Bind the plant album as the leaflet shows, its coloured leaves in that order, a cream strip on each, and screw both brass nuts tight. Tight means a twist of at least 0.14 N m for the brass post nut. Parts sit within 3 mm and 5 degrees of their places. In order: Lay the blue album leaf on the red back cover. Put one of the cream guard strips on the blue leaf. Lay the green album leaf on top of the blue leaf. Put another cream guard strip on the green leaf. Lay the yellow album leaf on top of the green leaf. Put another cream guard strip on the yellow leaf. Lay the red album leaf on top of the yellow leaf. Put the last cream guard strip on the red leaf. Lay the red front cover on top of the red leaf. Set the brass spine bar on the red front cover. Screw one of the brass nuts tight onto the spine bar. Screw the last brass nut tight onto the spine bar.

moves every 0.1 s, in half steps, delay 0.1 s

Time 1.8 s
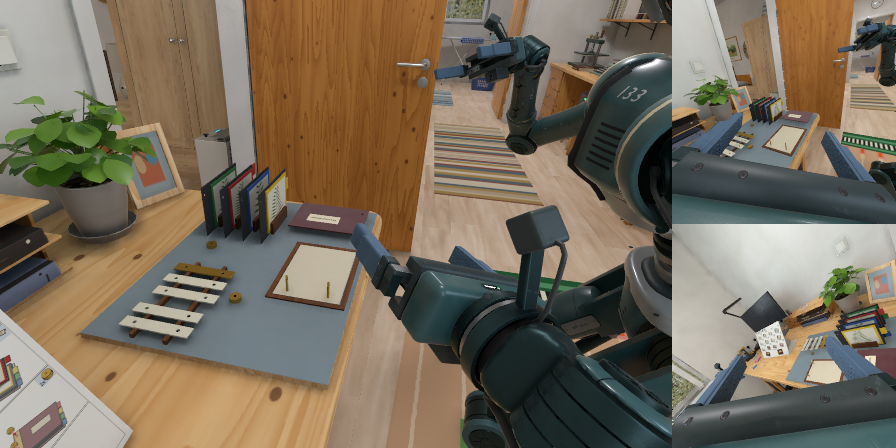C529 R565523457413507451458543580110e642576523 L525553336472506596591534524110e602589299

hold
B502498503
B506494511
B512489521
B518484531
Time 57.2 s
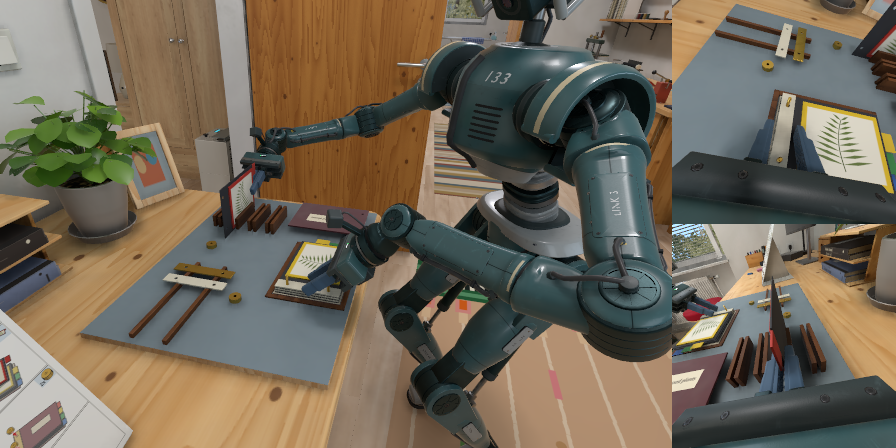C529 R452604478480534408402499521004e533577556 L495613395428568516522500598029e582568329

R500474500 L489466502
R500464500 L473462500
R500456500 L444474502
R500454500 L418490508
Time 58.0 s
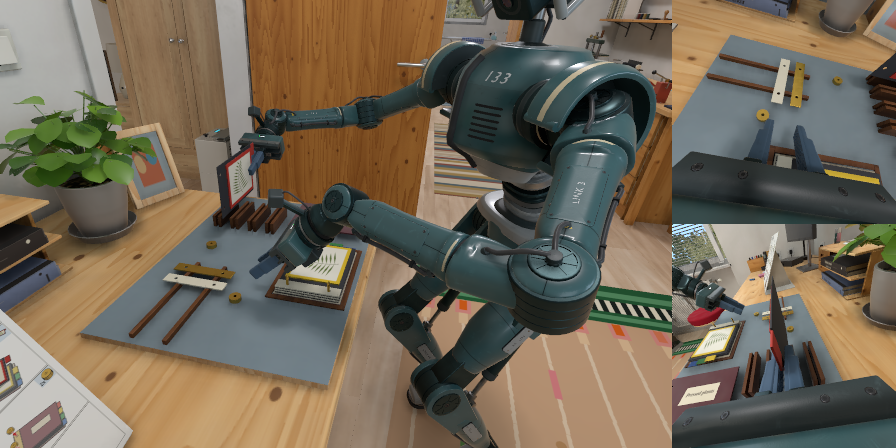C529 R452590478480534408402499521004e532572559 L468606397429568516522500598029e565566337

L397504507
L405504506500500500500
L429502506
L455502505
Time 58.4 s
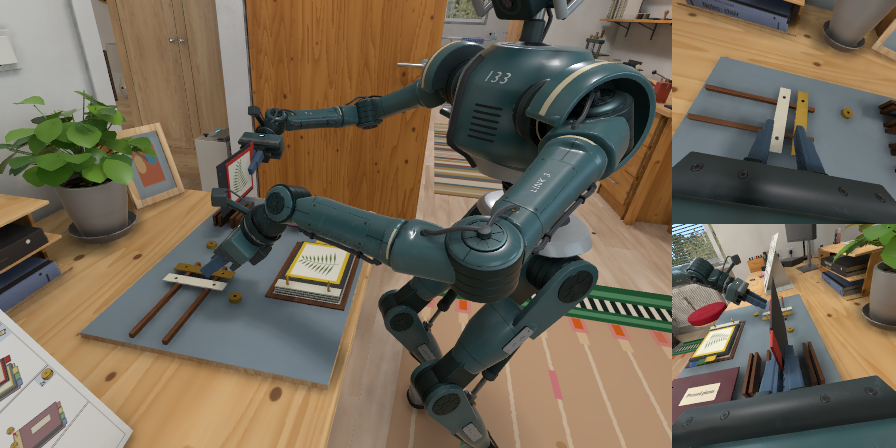C529 R452590478480534408402499521004e532571560 L447607399429569516522500598029e551566349

L478502499500498500500
L493500500
hold
hold
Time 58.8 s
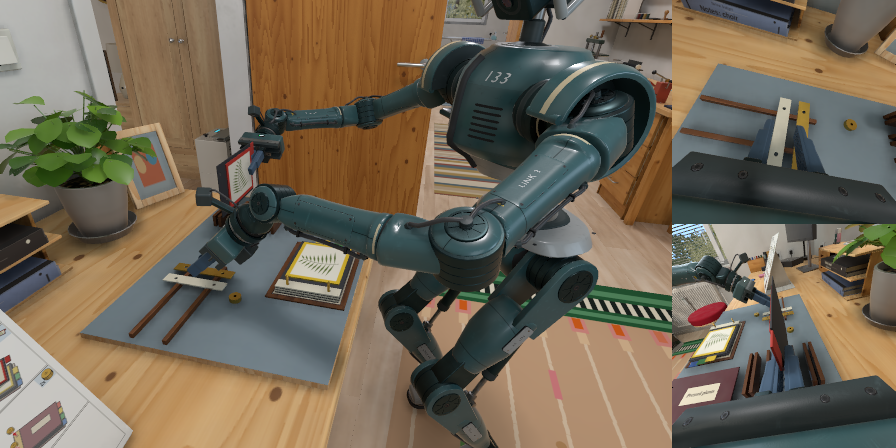C529 R452590478480534408402499521004e532572559 L443607399429569516521499598029e547565353

R506500495499500494500 L498504499
R513500489498502489500 L496510499
R524498480498504482500 L493518503
R536496474497504473500 L492524501
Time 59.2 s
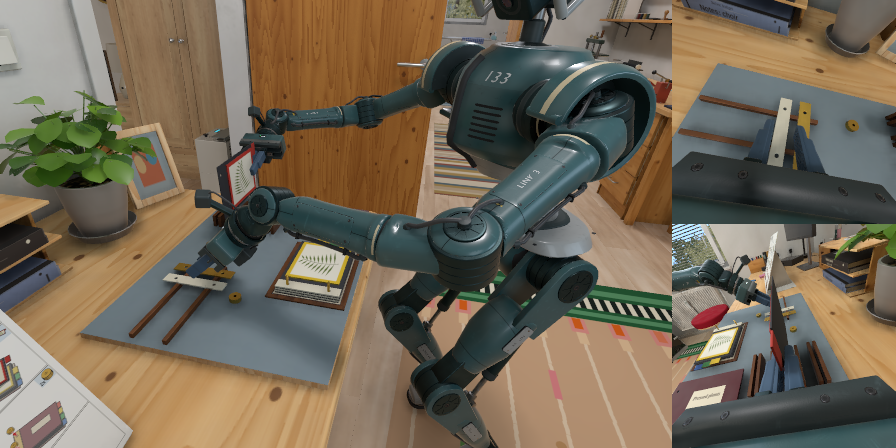C529 R454591477481534408403505522004e532571560 L442608399429569516521499598029e546566354

R541496470496504468500 L493524500
R542496469497504466500 L494522501
R542496466497504466500 L497520500
R542496466496504465500 L500516500
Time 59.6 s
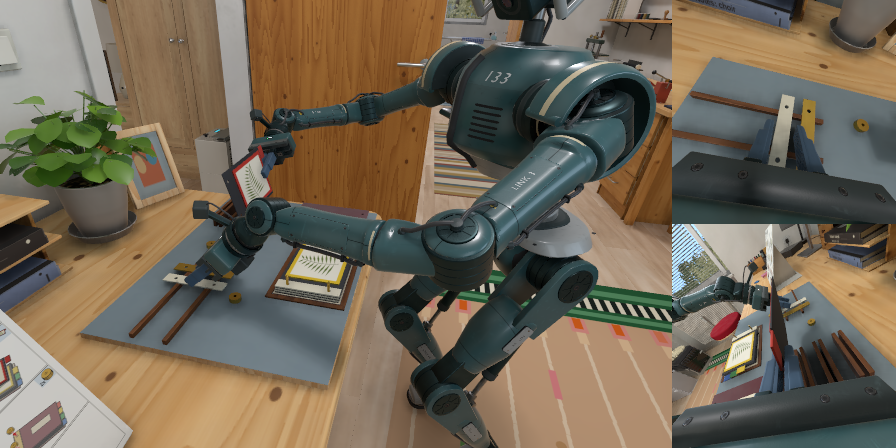C529 R463590470487537408408530525004e533569562 L440613400429569516521499598029e545568356

R543496467496504465500 L500512500
R543496467497504466500 L500508500
R542496469496504468500
R543498467497504466500 L500500500500500500471
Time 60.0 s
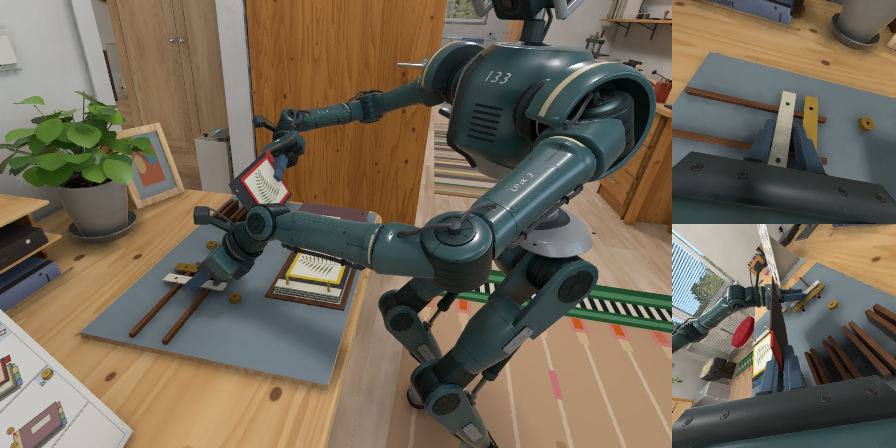C529 R473589462494537407420554527004e533568563 L440616400429569516521499598029e546569357

R542498466497506466500
R541500463496506465500
R540504462496504465500
R538504461497504466500 L500498500
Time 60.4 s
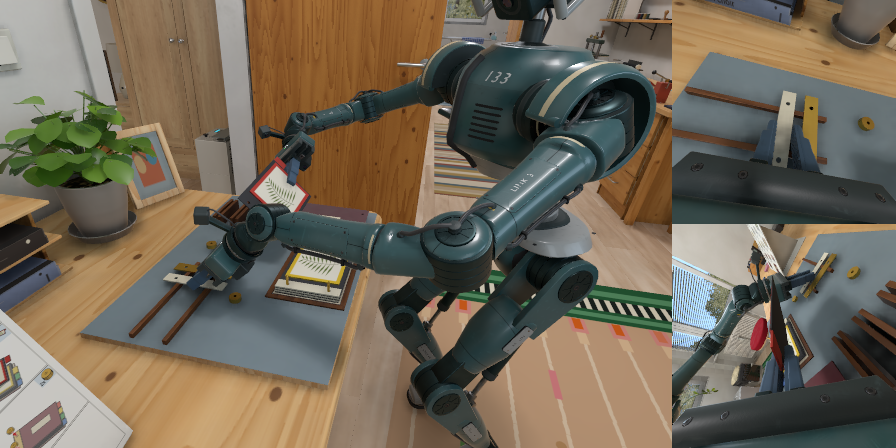C529 R482589455500536407438574528004e532568563 L440616400429569516521499598021e546569357

R538506461497504466500 L500490500
R538506461496504468500 L501480498
R536506460496506468500 L505466496
R537508458497506466500 L512454494e505476476
